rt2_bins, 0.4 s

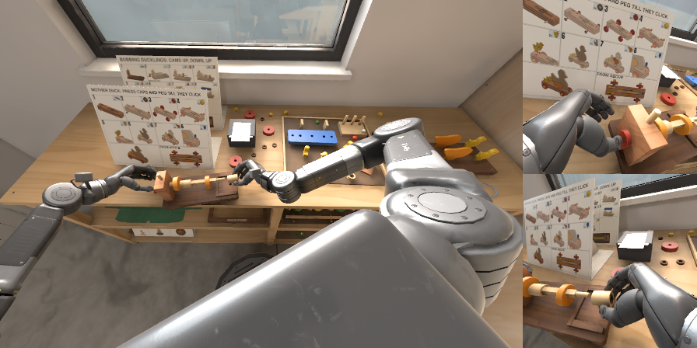R 407 -112 60, 33 66 -67, 92 -39 7, 23, tips 15 28 124, 21 66 125, 4 64 125, -12 59 122, -27 62 109. L 522 152 65, -23 -71 -66, -95 30 0, 40, tips 15 -19 124, 21 -75 125, 4 -75 125, -12 -75 122, -27 -77 110. Base. Head -27 55. Camera 65 -32 602, 49 -26 -83, -46 -89 1

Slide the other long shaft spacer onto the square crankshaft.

0 133 138 128 142 124 131 234 128 128 128 128 128 128 128 128 128 128 128 128 128 128 128 128 128 128 128 128 128 146 128 128 128 128 128 128 128 128 128 128 128 128 128 128 128 128 128 128 128 128
